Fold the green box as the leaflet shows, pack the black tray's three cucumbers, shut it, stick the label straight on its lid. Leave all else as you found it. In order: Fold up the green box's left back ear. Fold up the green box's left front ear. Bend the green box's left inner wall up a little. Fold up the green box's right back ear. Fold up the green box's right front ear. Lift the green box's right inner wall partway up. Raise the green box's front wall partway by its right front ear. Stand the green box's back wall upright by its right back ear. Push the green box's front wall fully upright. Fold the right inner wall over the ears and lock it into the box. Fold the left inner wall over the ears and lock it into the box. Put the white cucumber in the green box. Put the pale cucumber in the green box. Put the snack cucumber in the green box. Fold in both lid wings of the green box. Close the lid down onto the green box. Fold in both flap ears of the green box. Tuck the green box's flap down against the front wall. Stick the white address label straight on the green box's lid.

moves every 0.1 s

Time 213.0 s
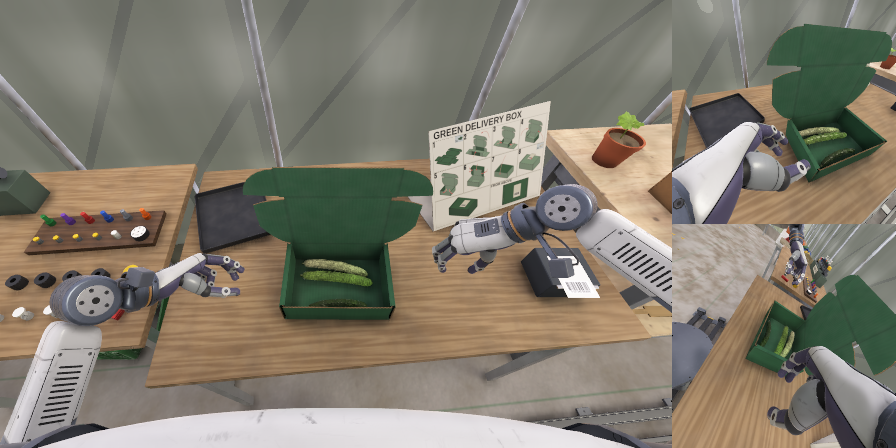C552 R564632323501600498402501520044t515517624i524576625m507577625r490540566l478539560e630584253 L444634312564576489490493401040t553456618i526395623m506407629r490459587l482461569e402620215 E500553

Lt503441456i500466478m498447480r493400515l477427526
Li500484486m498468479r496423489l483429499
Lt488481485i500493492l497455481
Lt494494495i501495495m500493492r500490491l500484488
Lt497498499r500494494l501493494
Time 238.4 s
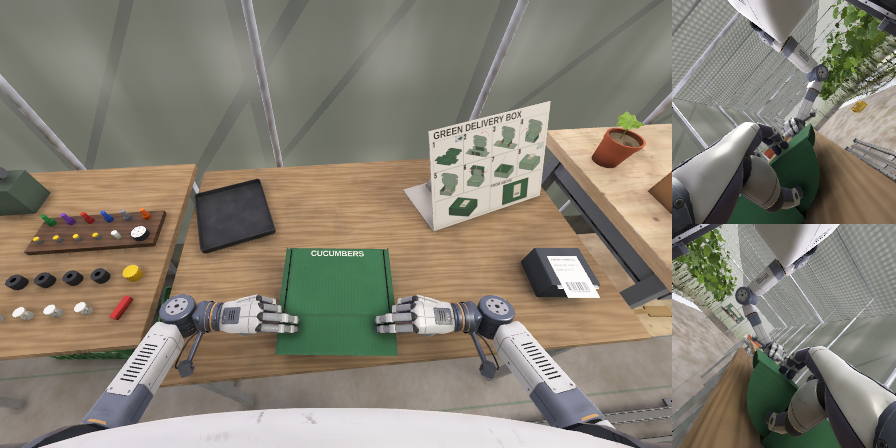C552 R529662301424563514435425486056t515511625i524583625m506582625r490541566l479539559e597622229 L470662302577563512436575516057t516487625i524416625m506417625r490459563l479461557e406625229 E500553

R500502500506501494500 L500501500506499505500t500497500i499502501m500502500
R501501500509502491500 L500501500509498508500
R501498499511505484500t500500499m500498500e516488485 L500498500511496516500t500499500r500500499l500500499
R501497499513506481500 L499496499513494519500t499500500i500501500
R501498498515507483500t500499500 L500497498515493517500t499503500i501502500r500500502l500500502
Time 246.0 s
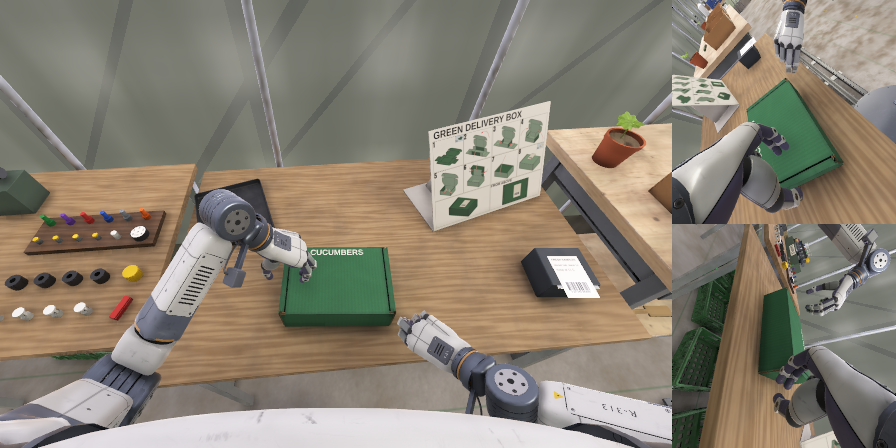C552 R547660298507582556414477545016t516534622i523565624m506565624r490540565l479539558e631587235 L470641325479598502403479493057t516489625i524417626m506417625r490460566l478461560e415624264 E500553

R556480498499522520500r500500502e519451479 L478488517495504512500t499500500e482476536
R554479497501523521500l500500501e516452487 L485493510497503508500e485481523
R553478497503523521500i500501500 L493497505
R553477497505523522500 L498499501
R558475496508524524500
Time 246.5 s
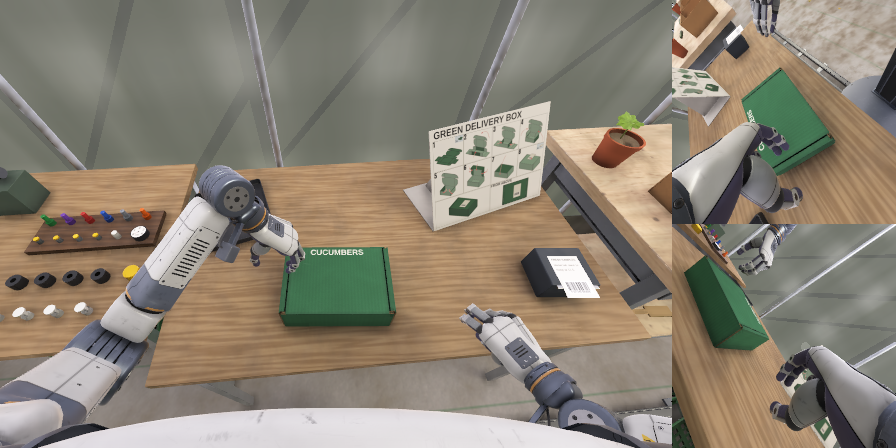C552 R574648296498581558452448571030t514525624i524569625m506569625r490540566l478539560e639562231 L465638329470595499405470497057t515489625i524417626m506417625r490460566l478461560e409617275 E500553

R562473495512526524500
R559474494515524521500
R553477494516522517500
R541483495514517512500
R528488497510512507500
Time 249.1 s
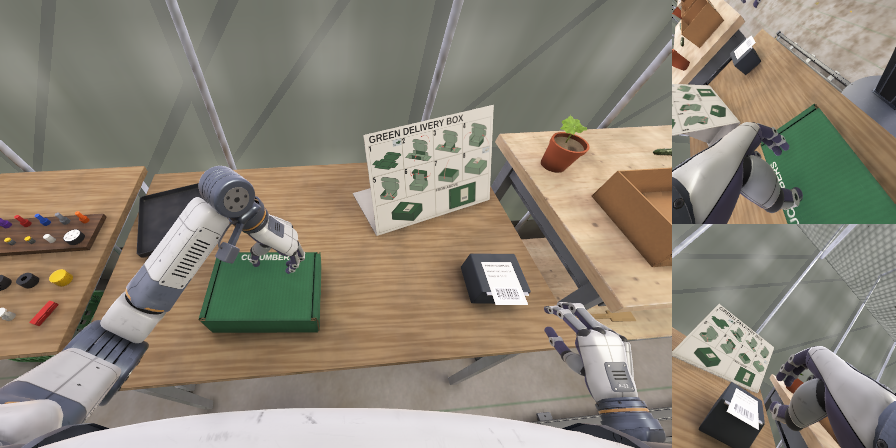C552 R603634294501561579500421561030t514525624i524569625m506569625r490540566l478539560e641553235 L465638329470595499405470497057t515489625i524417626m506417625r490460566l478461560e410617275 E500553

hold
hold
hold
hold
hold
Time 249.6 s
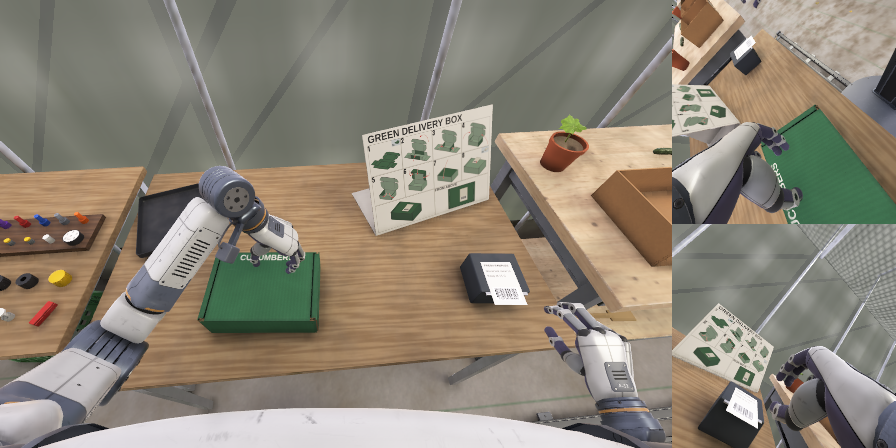C552 R603634294501561579500421561030t514525624i524569625m506569625r490540566l478539560e640553235 L465638329470595499405470497057t515489625i524417626m506417625r490460566l478461560e410617275 E500553

R501509502501500500500
R500519503503500500500
R500527505505500500500
R499530506505500500500
R499529509505501500500
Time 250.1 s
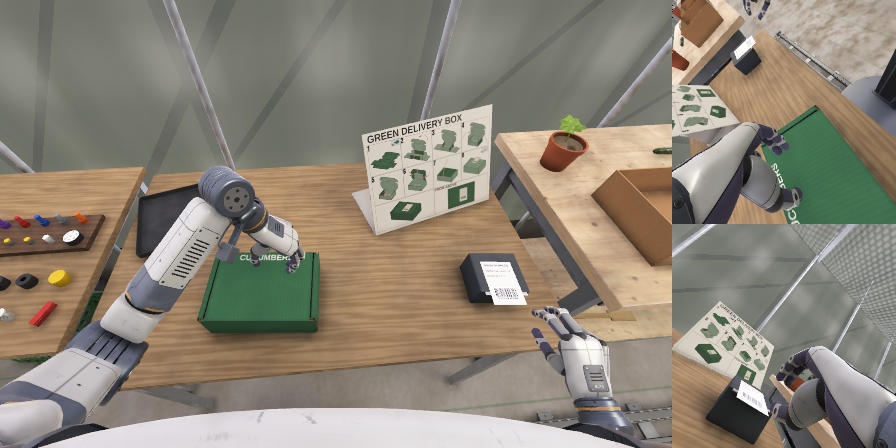C552 R602646296501556583500417556030t514525624i524569625m506569625r490540566l478539560e638566228 L465638329470595499405470497057t515489625i524417626m506417625r490460566l478461560e409617275 E500553

R500526511506500500500
R500521510505500500500
R500516508504500500500
R500508505
hold
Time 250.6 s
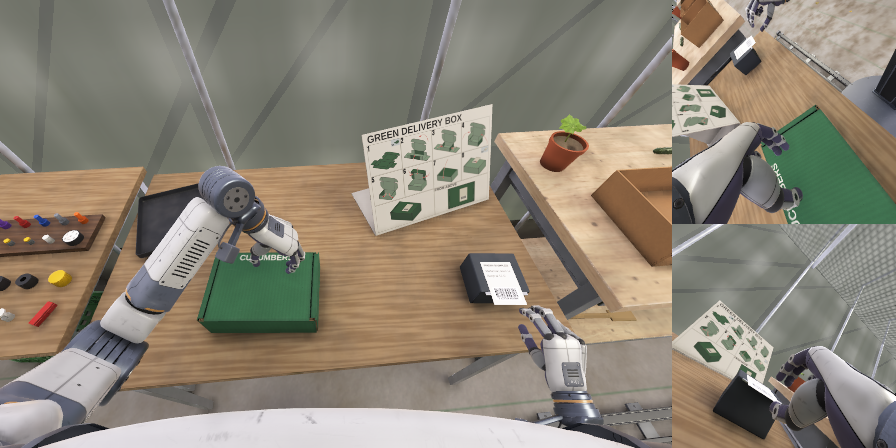C552 R602653301501550587500413550030t514525624i524569625m506569625r490540566l478539560e633580223 L465638329470595499405470497057t515489625i524417626m506417625r490460566l478461560e409617275 E500553

hold
hold
R500504505
R500508511
R500511517
R500511520
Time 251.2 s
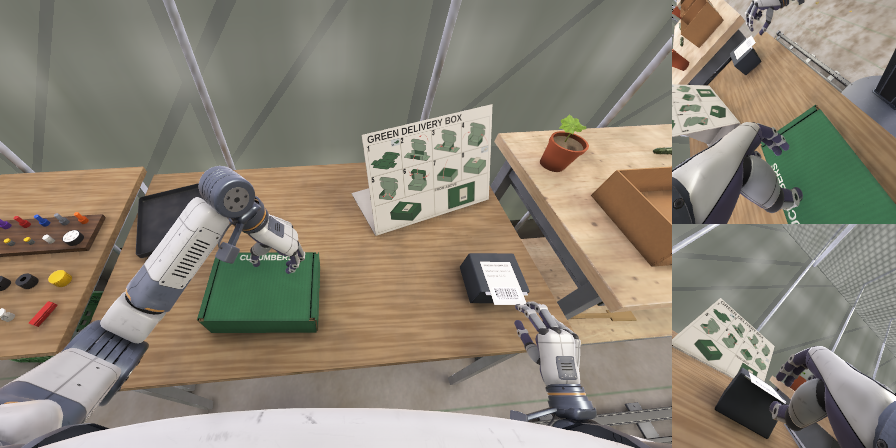C552 R603656304501550587500413550030t514525624i524569625m506569625r490540566l478539560e632583224 L465638329470595499405470497057t515489625i524417626m506417625r490460566l478461560e409617275 E500553

R500507521
R500503520
R500502517
R500501514
R500500508
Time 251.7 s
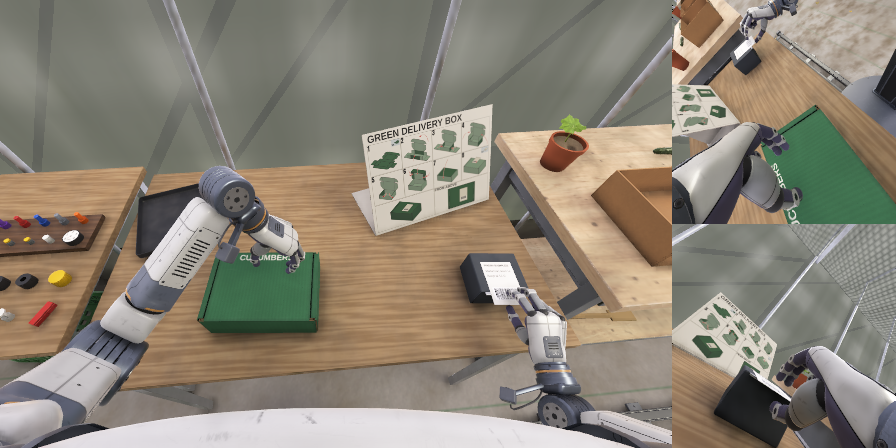C552 R603658314501550587500413550030t514525624i524569625m506569625r490540566l478539560e630588226 L465638329470595499405470497057t515489625i524417626m506417625r490460566l478461560e409617275 E500553

hold
hold
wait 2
Rt501506500i500496500m500496500
hold
Rt500505500i500496500m500496500
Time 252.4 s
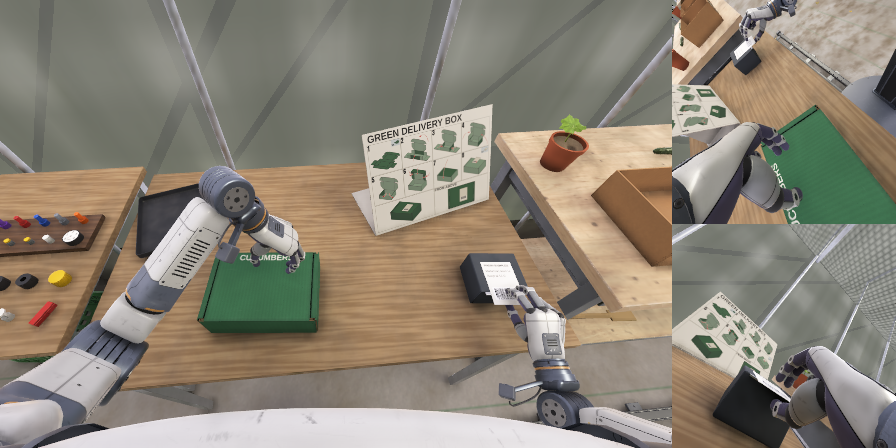C552 R603658315501550587500413550022t515529624i524566625m506566625r490540566l478539560e630588226 L465638329470595499405470497057t515489625i524417626m506417625r490460566l478461560e409617275 E500553

Rt500504500i500495500m500496500
Rt500504500m500496500
Rt500504500i500495500m500496500
Rt500504500i500495500m500496500
Rt500504500i500495500m500496500
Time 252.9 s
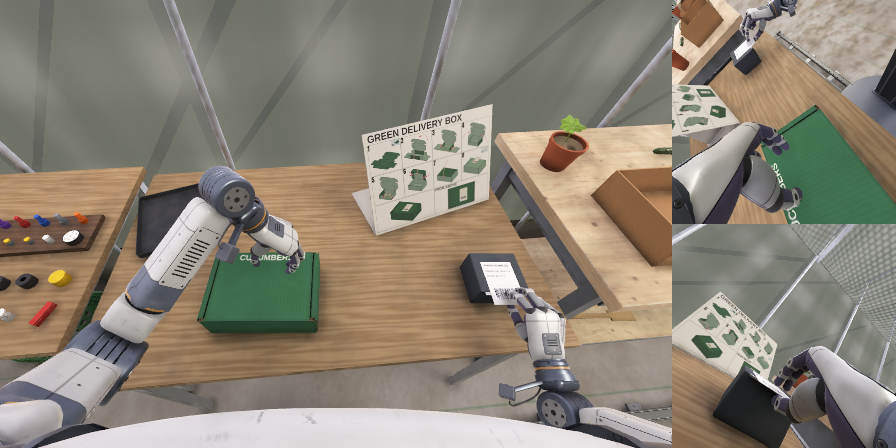C552 R603658315501550587500413550010t515535624i524559625m506560625r490540566l478539560e630588226 L465638329470595499405470497057t515489625i524417626m506417625r490460566l478461560e409617275 E500553

Rt500504500i500495500m500495500
Rt500505500i500495500m500495500
Rt500505500i500495500m500495500
Rt500505500i500498500m500495500
Rt500504499i499497499m500499499
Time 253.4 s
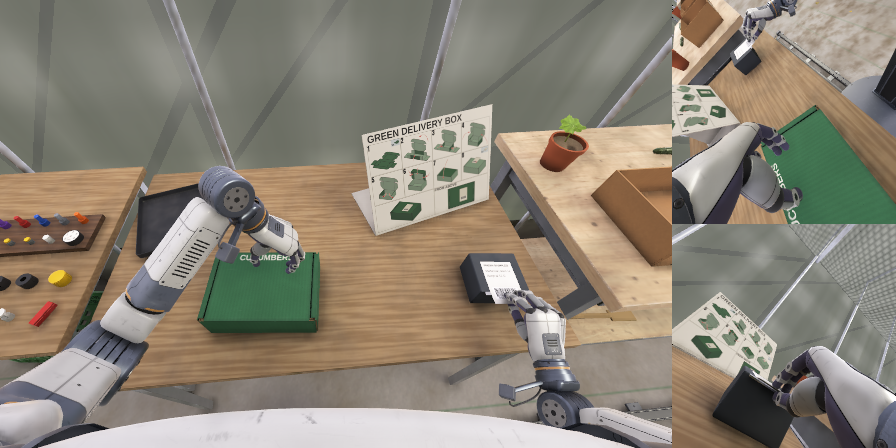C552 R603658315501550587500413550000t515539625i525554626m506554626r490540566l478539560e630588226 L465638329470595499405470497057t515489625i524417626m506417625r490460566l478461560e409617275 E500553

Rt501509497i498495498m500497498r500500498l501501498
Rt501514494i498492496m500495496r500500497
Rt501514494i498491496m500493496r500500497l501500497
Rr500500497l501500497
Rm499494497r500500497
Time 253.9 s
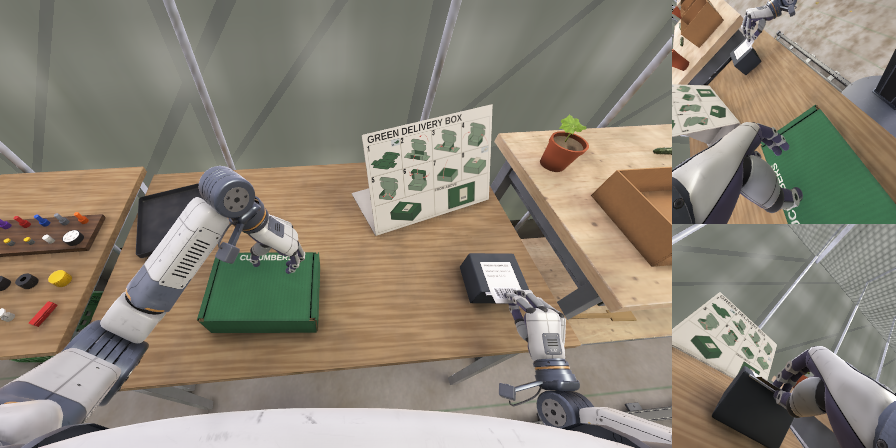C552 R603658315501550587500413550000t515542624i524554625m507554625r490540563l479539556e630588226 L465638329470595499405470497057t515489625i524417626m506417625r490460566l478461560e409617275 E500553

Rr500500497l500500498
Rt501512496r500500497l500500498
R500500499l500500498
R500498499r500501497l500501498
R500492496
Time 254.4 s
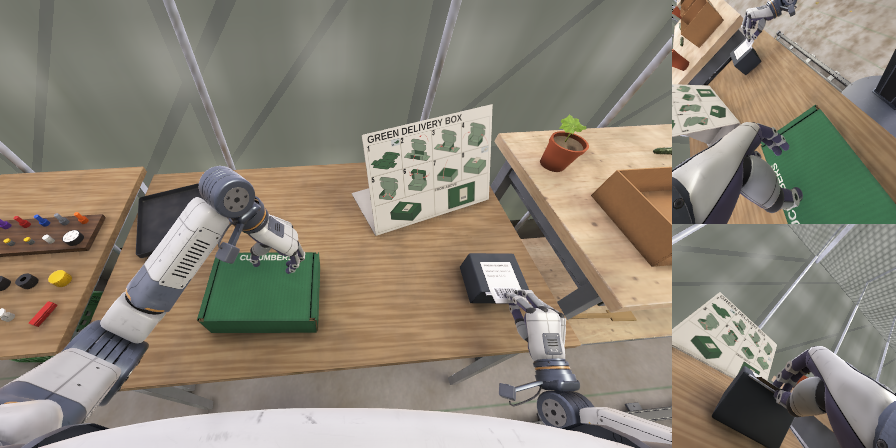C552 R603658315501550587500413550000t515542624i524554625m506554624r490540559l479540553e630587226 L465638329470595499405470497057t515489625i524417626m506417625r490460566l478461560e409617275 E500553

R500484492
R500478487r500501499l500501499
R500475487
R500474485
R500471481r499501499l500501499
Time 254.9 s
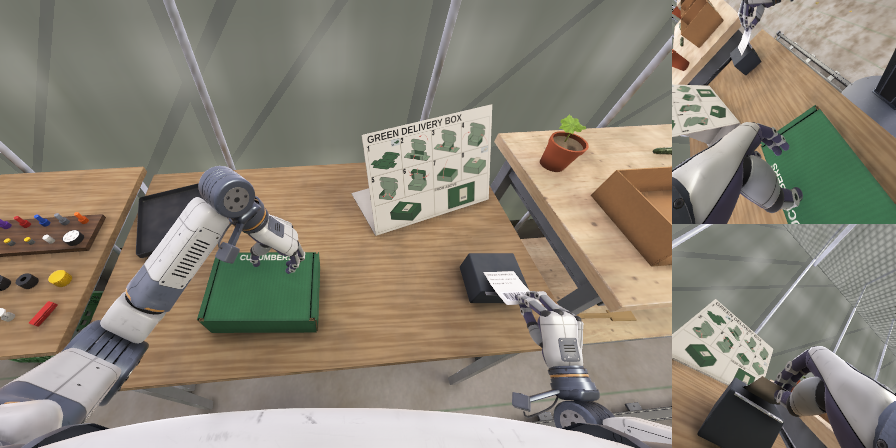C552 R603647309501550586500414550000t515542624i524553625m506554624r490542557l478541552e635576226 L465638329470595499405470497057t515489625i524417626m506417625r490460566l478461560e409617275 E500553

R501467478
R500463478
R500463477
R500468474
R500478479
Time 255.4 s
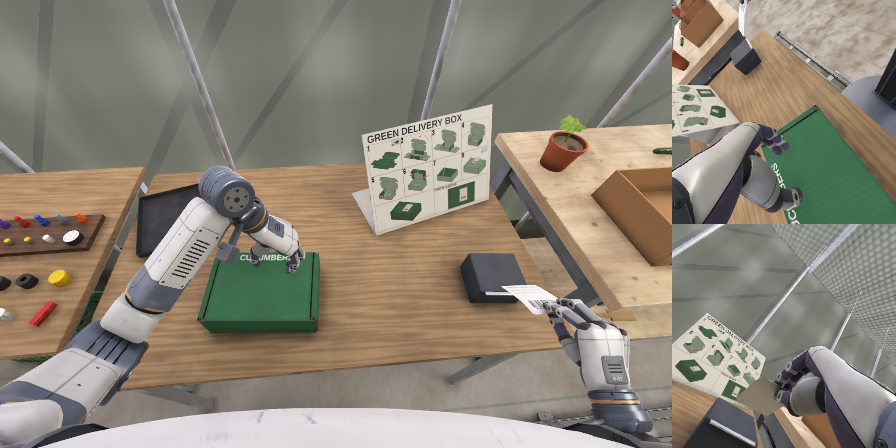C552 R603630296501550586500414550000t515542624i524553625m506554624r490542556l478542551e640556233 L465638329470595499405470497057t515489625i524417626m506417625r490460566l478461560e409617275 E500553

R500489489
hold
hold
hold
B500504500
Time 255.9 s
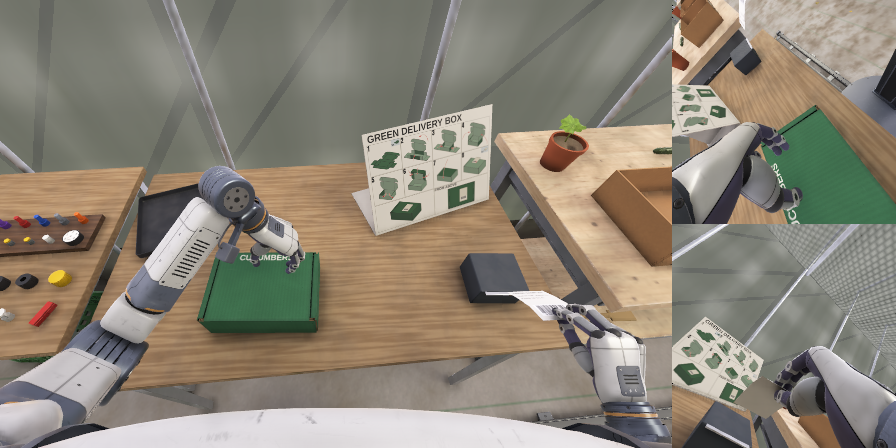C552 R602627294501550587500413550000t515542624i524553625m506554624r490542556l478542551e640553235 L465638329470595499405470497057t515489625i524417626m506417625r490460566l478461560e409617275 E500553

B499514500
B497528500
B496541500
B496552499
B495557499
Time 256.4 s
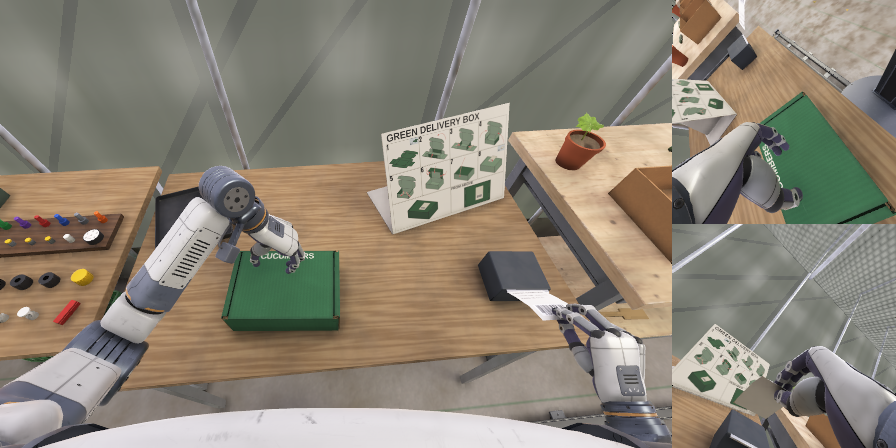C552 R602627294501550587500413550000t515542624i524553625m506554624r490542556l478542551e639553235 L465638329469595499405469497057t515489625i524417626m506417625r490460566l478461560e409617275 E500553

B495558500
B495554500
B496546499
B497535499
B498521500
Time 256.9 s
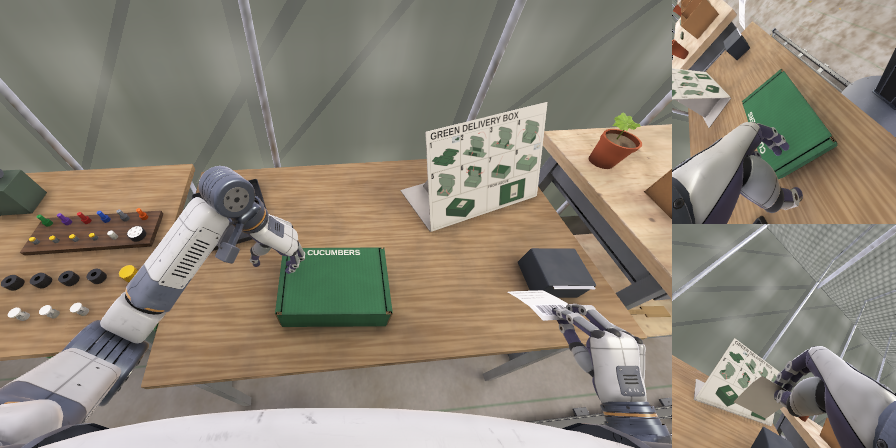C552 R603627294501550587500413550000t515542624i524553625m506554624r490542556l478542551e641553235 L465638329470595499405470497057t515489625i524417626m506417625r490460566l478461560e411617275 E500553

hold
hold
hold
hold
R498499499500500500500
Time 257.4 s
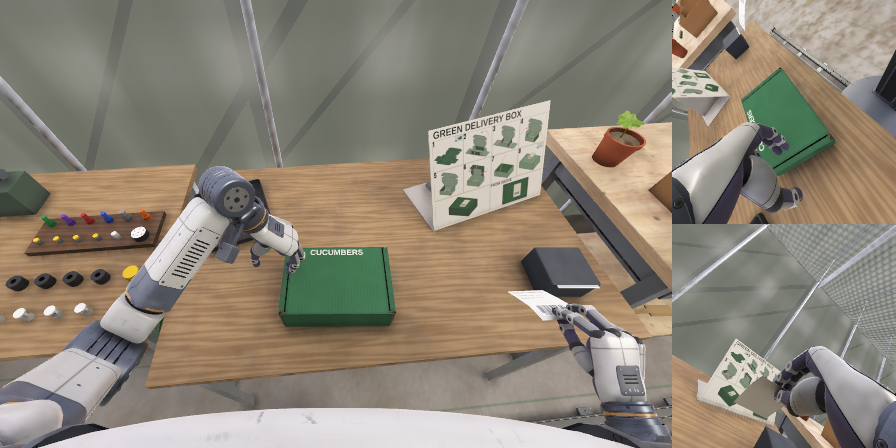C552 R602627294501550587501413550000t515542624i524553625m506554624r490542556l478542551e639553235 L464638329469595499405469497057t515489625i524417626m506417625r490460566l478461560e408617275 E500553

hold
hold
hold
R501500500
hold
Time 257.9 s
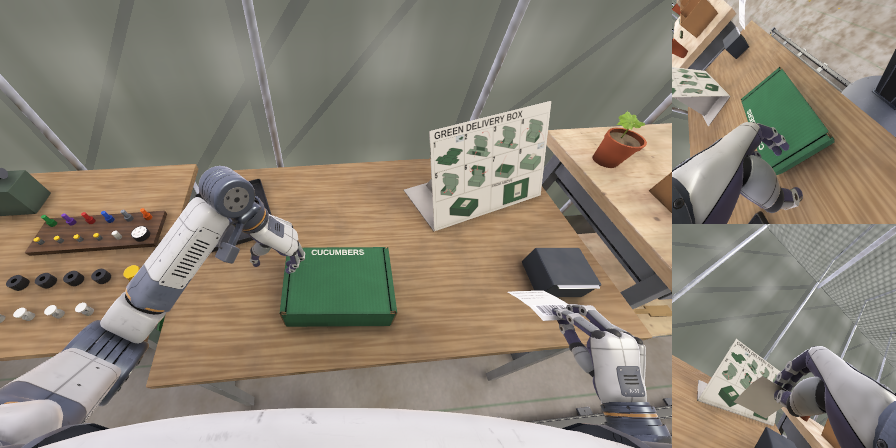C552 R602627294501550587501413550000t515542624i524553625m506554624r490542556l478542551e640553235 L465638329470595499405470497057t515489625i524417626m506417625r490460566l478461560e409617275 E500553

hold
R491500500 L505504510e501494510
R480500500 L514509524e505489521
R462500500 L514508525
R445500500 L507504513
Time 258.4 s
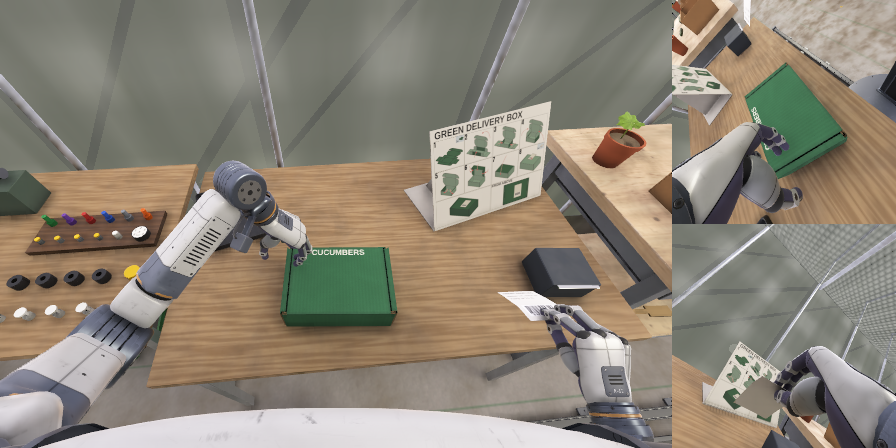C552 R594627294501550586501414550000t515542624i524553625m506554624r490542556l478542551e639557232 L469641335469595499405469497057t515489625i524417626m506417625r490460566l478461560e411614281 E500553

R429499499
R421498497
R422498498
R427499499 L500500500
R435500503500498500500
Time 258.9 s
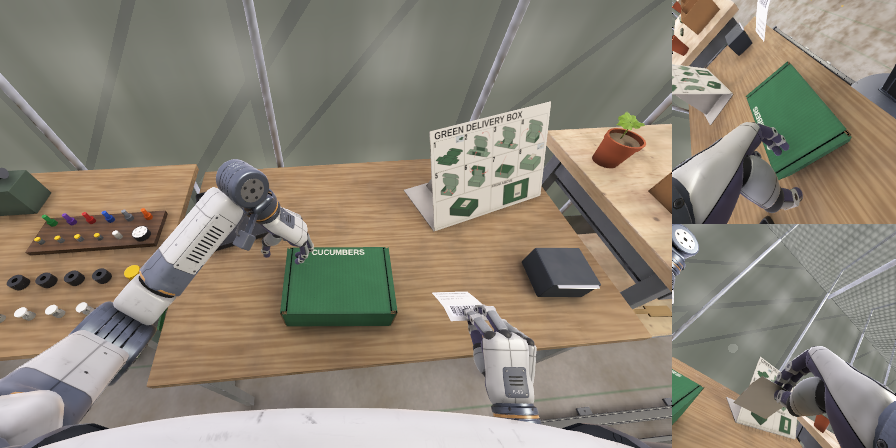C552 R557627294502550587501413550000t515542624i524553625m506554624r490542556l478542551e628588216 L469641336470595499405470497057t515489625i524417626m506417625r490460566l478461560e412614281 E500553

R442502507
R444504513
R444505520e452551503
R445506526e449548511
R446507531
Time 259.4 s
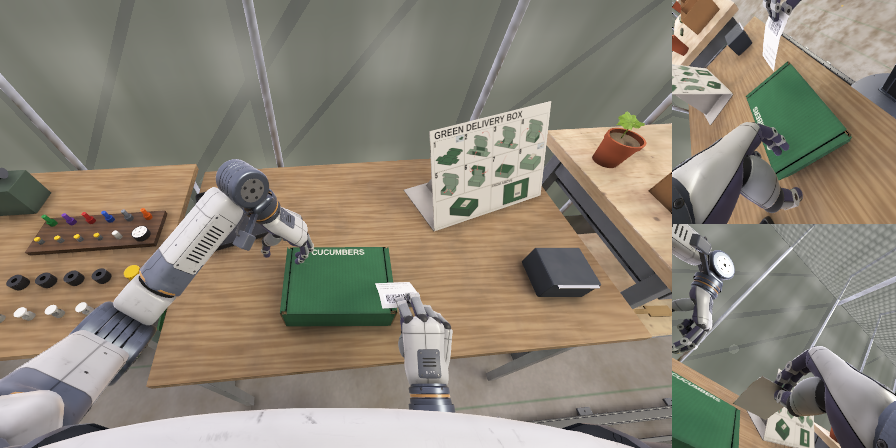C552 R528628302501550587500413550000t515542624i524553625m506554624r490542556l478542551e604615215 L469640336470595499405470497057t515489625i524417626m506417625r490460566l478461560e411614281 E500553

R448508533
R451508533
R458508530
R465507527
R474506522t502512495r500501500
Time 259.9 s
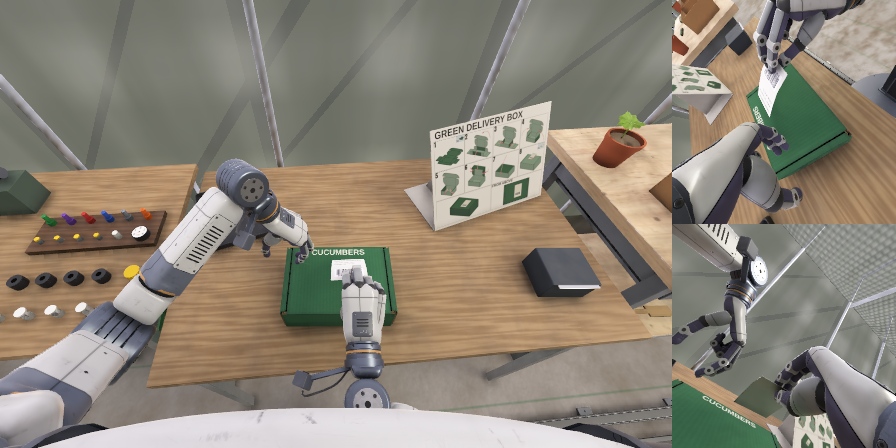C552 R506632318501550587500413550000t515542624i524553625m506554624r490542556l478542551e579629224 L469640336470595499405470497057t515489625i524417626m506417625r490460566l478461560e412614281 E500553

R482504515
R490502508
hold
hold
hold
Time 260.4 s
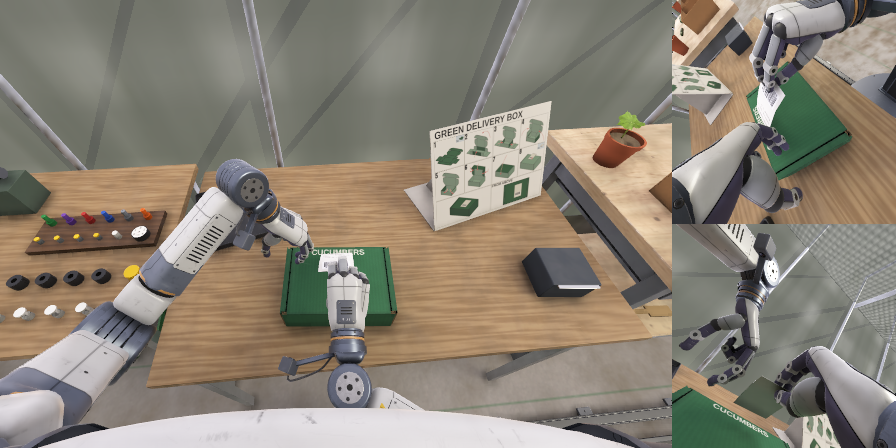C552 R501633322500550587500413550000t515542624i524553625m506554624r490543556l478542551e574631228 L469640336470595499405470497057t515489625i524417626m506417625r490460566l478461560e411614281 E500553

hold
R501505501 L501500501
R502510501500500501500 L503501502
R503514501 L506501504
R502516501500500501500 L509501506
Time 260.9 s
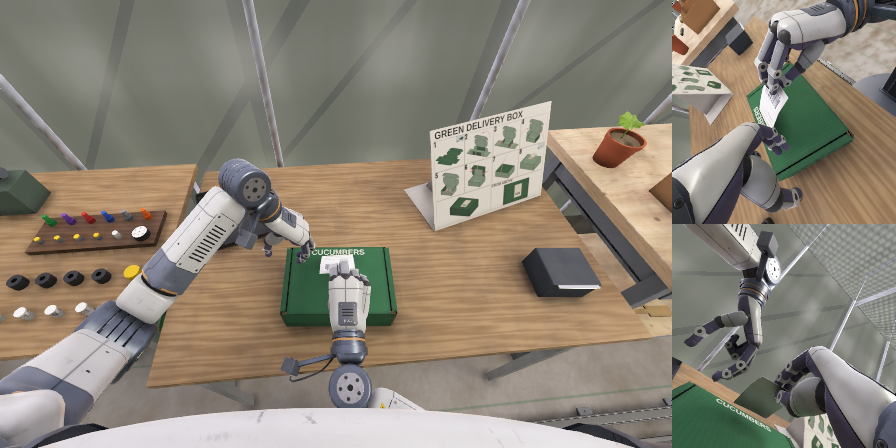C552 R501636322500550587501413550000t515542624i524553625m506554624r490543556l478542551e575631228 L470641337470595499405470497057t515489625i524417626m506417625r490460566l478461560e413614282 E500553

R501516501 L512501507
R501514500 L513502507
R500511498 L514503506
R500510496 L516503505
R500509494 L522505504
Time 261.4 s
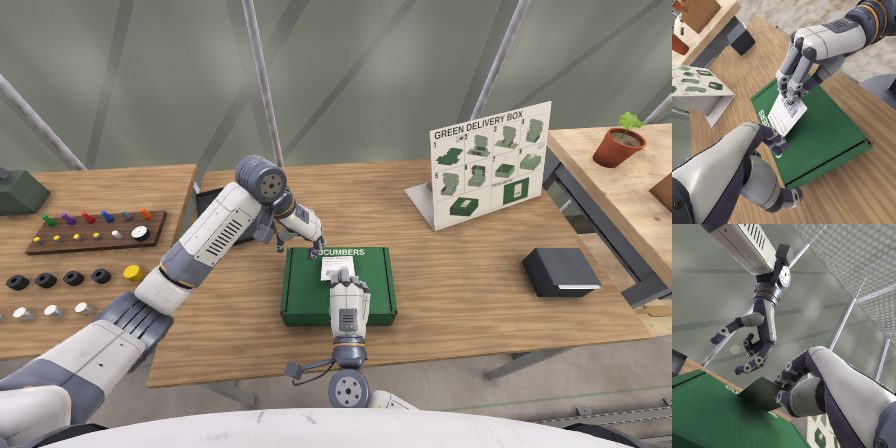C552 R501643322500550587501413550000t515542624i524553625m506554624r490543556l478542551e575631228 L477642340470595499405470497057t515489625i524417626m506417625r490460566l478461560e418613285 E500553

R500509494 L526507503
R500509495 L529510503
R500509496 L528513503
R500510496 L523515503e513498506
R500509496 L517515502e505495507
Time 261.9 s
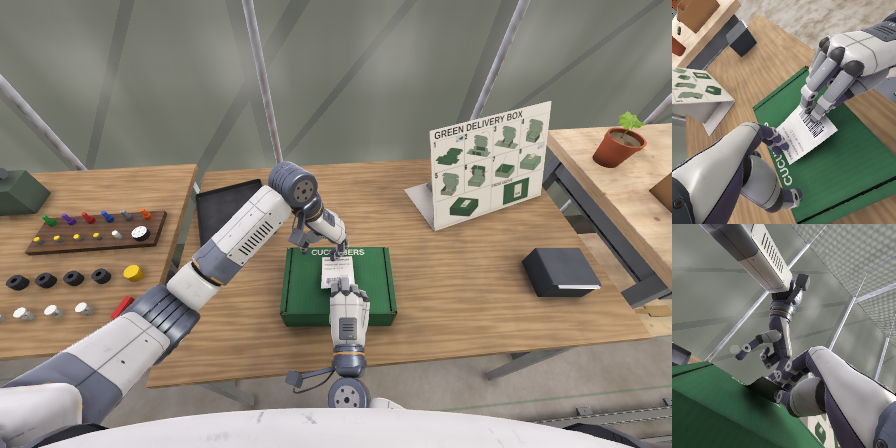C552 R501648319500550587501413550000t515542624i524553625m506554624r490543556l478542551e575631227 L491648342469595499405469497057t515489625i524417626m506417625r490460566l478461560e427614289 E500553

L509513501500500500500e501497504
L503510500
R500500500 L500507500
R500500501499500500500 L498507500
R500499504490501500500 Li500497500
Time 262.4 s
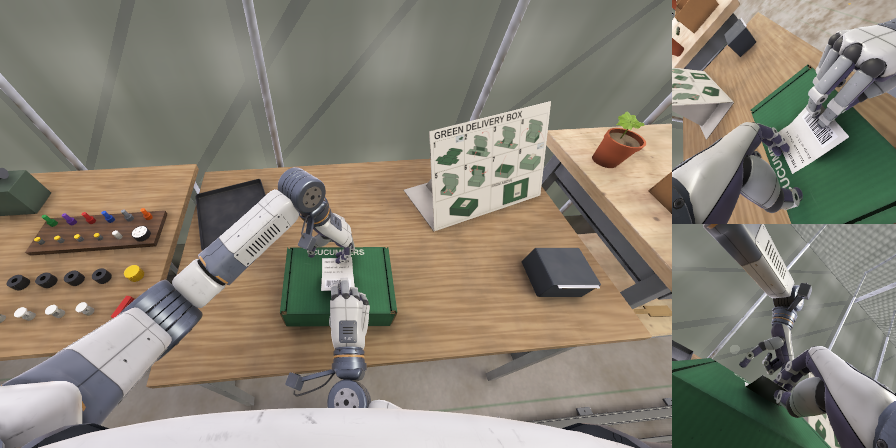C552 R501649319500550586501414550000t515542624i524553625m506553624r490543556l478542551e575631228 L494651342470595499405470497055t515489625i524421625m506418625r490460566l478461560e428613290 E500553

R500497507481501500500e496500491 Li500496500m500499500
R500496509474500500500e492501492 Li500495500
R500496510472500500500e488502497
R500497509474500500500 Li500495501
R500498507480499500500 Li500494501
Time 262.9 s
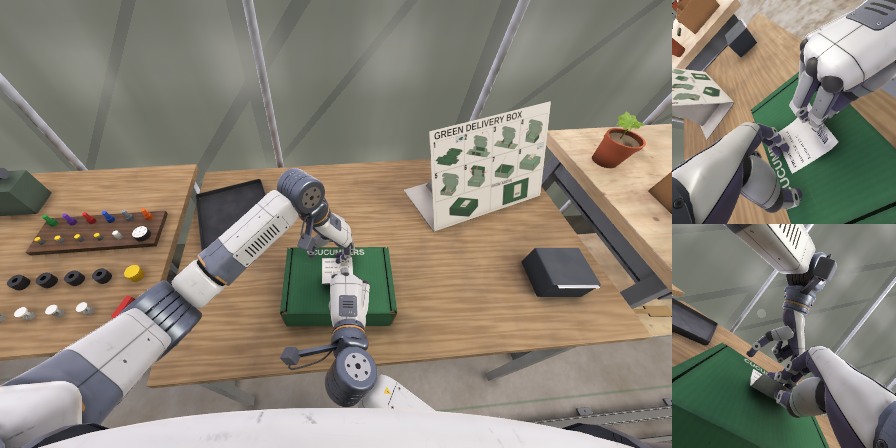C552 R502649322500581559502441581000t515542624i524553625m506554624r490543556l478542551e570632226 L494651342471596499404471497055t515489625i524420625m506418625r490460566l478461560e428613290 E500553

R500500504488499500500
Li500493501
R500501501
Li500492501m500499501
Li500491500m500499500
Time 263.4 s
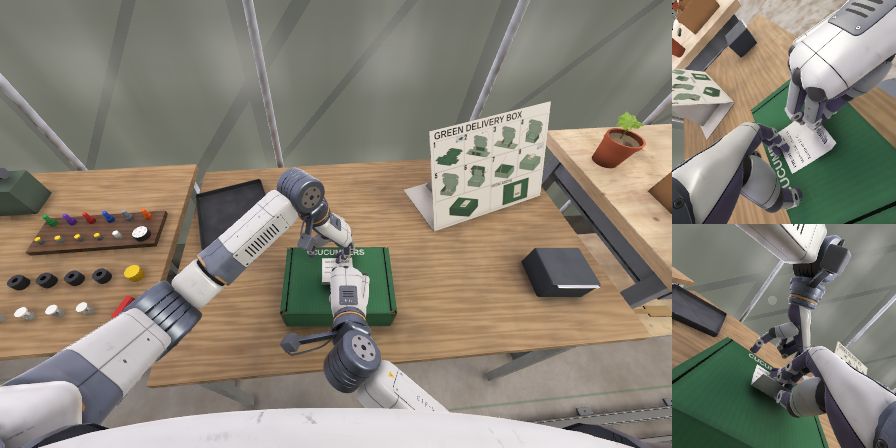C552 R502648322499586550502450586000t515542624i524553625m506554624r490543556l478542551e568632227 L494651342471596499404471497055t515489625i524420626m506418625r490460566l478461560e428613290 E500553

hold
Li500491500
R500501502 Li500490500
hold
Lm500501500
Li500489500
hold
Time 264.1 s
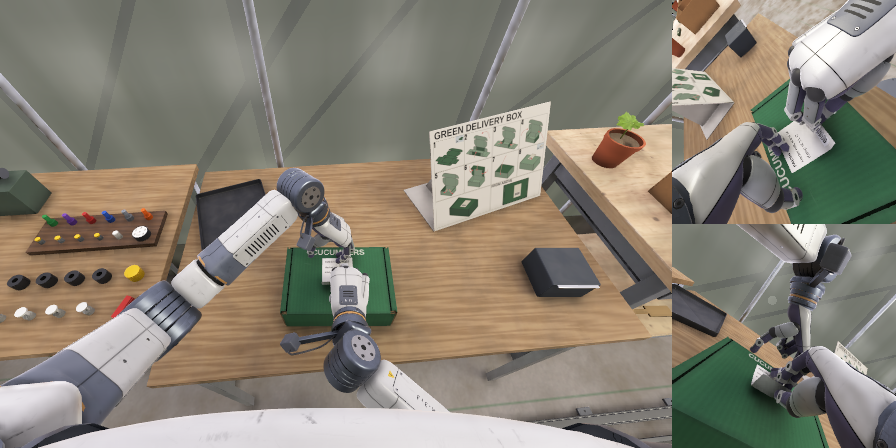C552 R502649322500586551502449586000t515542624i524553625m506554624r490543556l478542551e568632227 L494651342471596499404471497055t515489625i523419625m506418625r490460566l478461560e428613290 E500553

hold
R500501502t501506498i499496499m500497499 Li501489500
Rt501500500i500499500m500499500 Li501488500
Rt500498500i500502500m500502500
Rt500496500i500505500m500504500
Rt500493500i501508500m500508500r500499502l500499501
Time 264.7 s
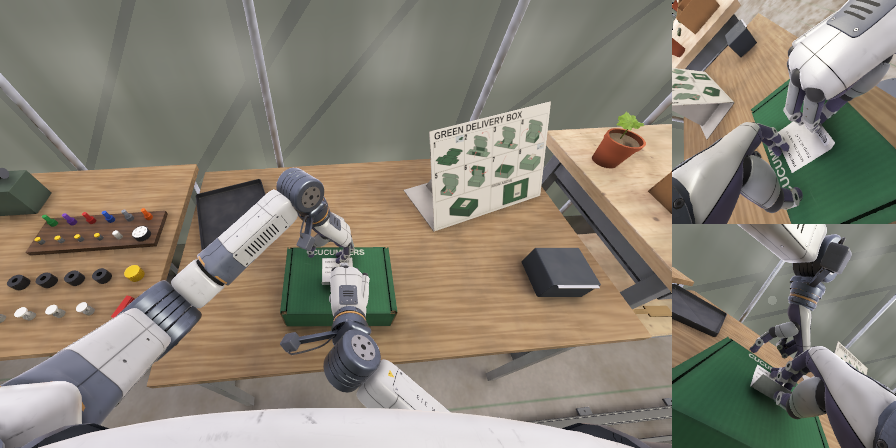C552 R502649322500586551502449586000t515540624i524555625m506556625r490543556l478542551e568632227 L493651342471596499404471497056t515489625i524419625m506418625r490460566l478461560e428613290 E500553

Rt500491500i500506500m500505500r500500504l501497503 Li500487500
Rt500492500r500499504l500499504
Rt500494500r500497504l501498504
Rr500498504l501499505
Rt501498501m500501501r500499505 Li501487500
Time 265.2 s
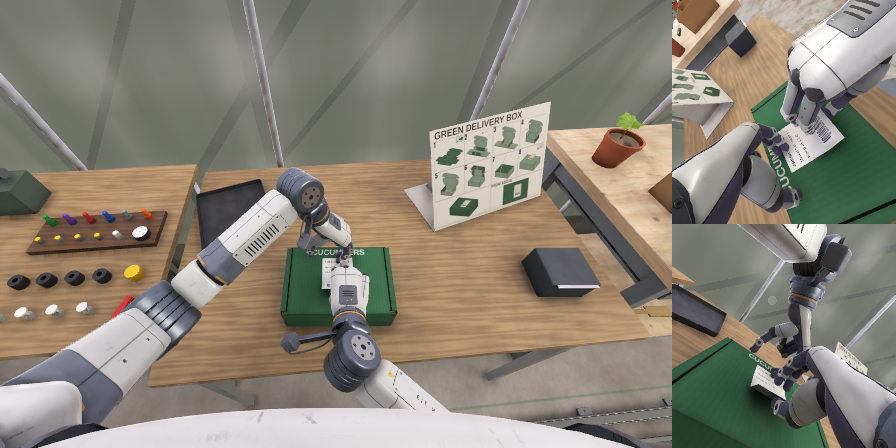C552 R502649322500586551502449586016t515529624i524561625m506561625r490540562l479539556e568632227 L493651342471596499404471497056t515489625i524419625m506418625r490460566l478461560e428613290 E500553

R500500499t501500501
R500500496l500500502 Li501486500
R501501491t501502500 L499507499
R501501484t501502500 L499507496
R500499478501500500500t500501500 L499507493
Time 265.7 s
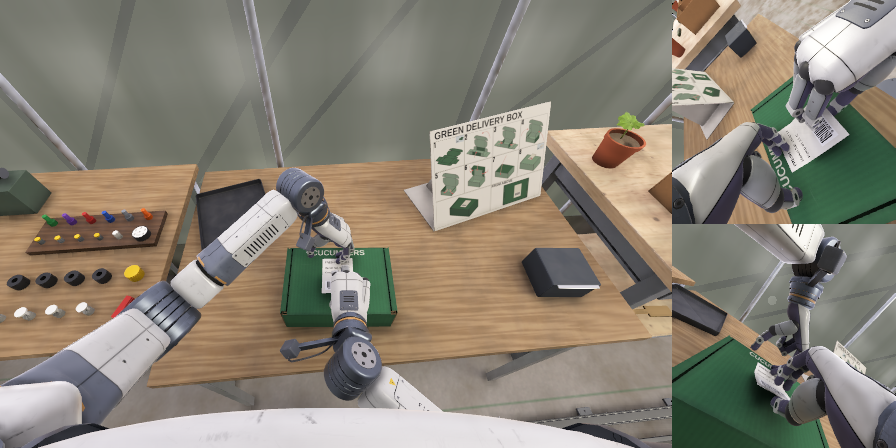C552 R502649318500586550502450586015t516531625i524561625m506562626r490540566l479539560e569632224 L493651342471596499404471497056t515489625i524418626m506418625r490460566l478461560e428613289 E500553

R500494475504500500500 L500507489
R508492480507500500500t499501500 L500508484i502486499
R520491488508500500500 L499508482
R538490495508500500500e542487492 L499508480
R556489499509500500500e558479494 L499508478i503491499
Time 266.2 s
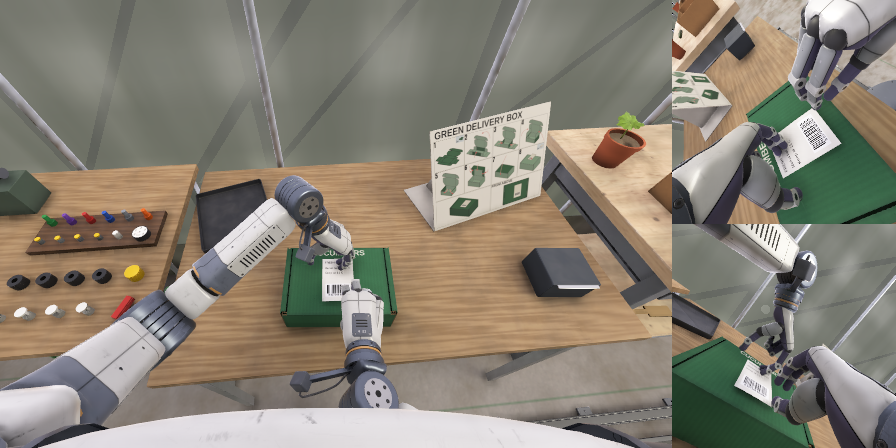C552 R510644310500580560502440580014t515532625i524561625m506562626r490540566l479539560e579628215 L494651336471596500404471496059t515489625i522413625m506418625r490460566l478461560e426616286 E500553

R567490499509500500500e568469493 L499508477i503493500
R571490499509500500500e569460493 L499509475i504495500
R563491499507500500500e558459496 L498509473i504496500
R548494500505500500500e542466498 L497509472i504496500
R529497501503501500500e524478500 L497508473i504498501
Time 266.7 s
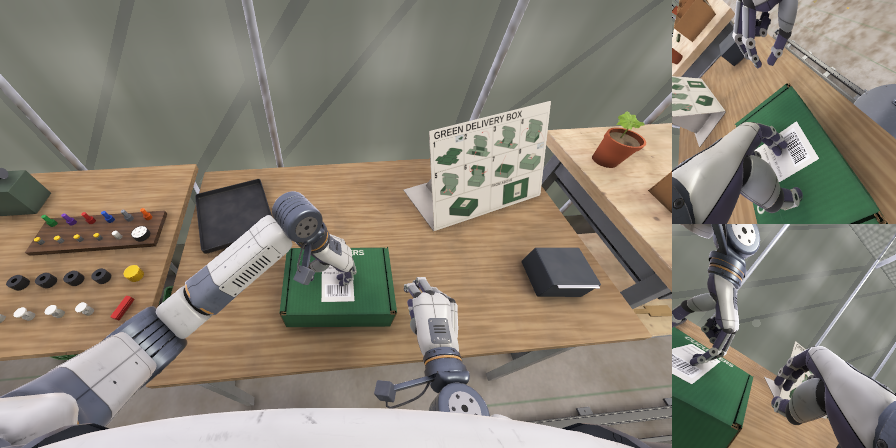C552 R541639309499571570501430571014t515532625i524561625m506562626r490540566l479539560e610609212 L494651325472596500404472496059t515489625i522413625m506418625r490460566l478461560e422619280 E500553

R512499501e510491500 L497508477i505498501
L495502483i505498501
L492492490i504498501
L493487495i502499500
L497490500i498503500
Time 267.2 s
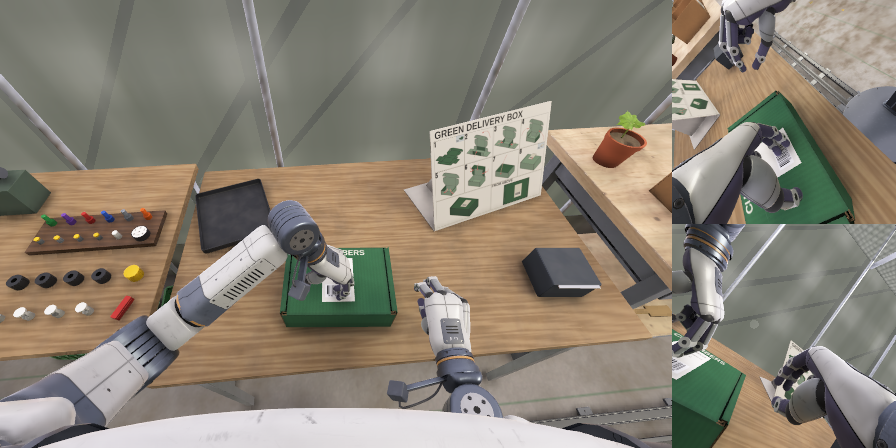C552 R544639309500571571502429571014t515532625i524561625m506562626r490540566l479539560e613607212 L492648318470595499405470496059t515489625i527413626m506418625r490460566l478461560e420619277 E500553

L499497500i497504499
Li497504500
hold
hold
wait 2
R501500499
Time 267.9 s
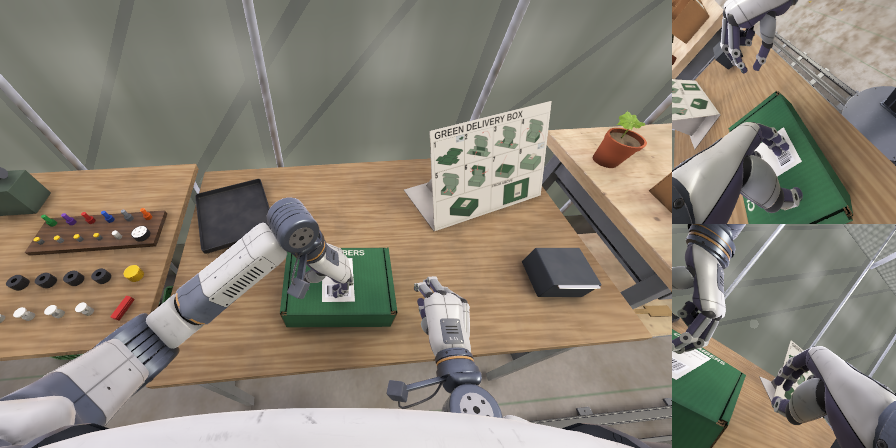C552 R544639309500571571502429571014t515532625i524561625m506562626r490540566l479539560e612607212 L491647318469595499405469497056t515489625i524418626m506418625r490460566l478461560e420619278 E500553

hold
R500500499
hold
L500500500
R501500500t500495500i500506500m500505500 L499499500t500506500i500494500m500493500
R503499501t500483500i500518500m500517500 L491496500500498499500t500512500i500488500m500488500
R506496503t500478500i499521501m500520500 L480493501500496498500
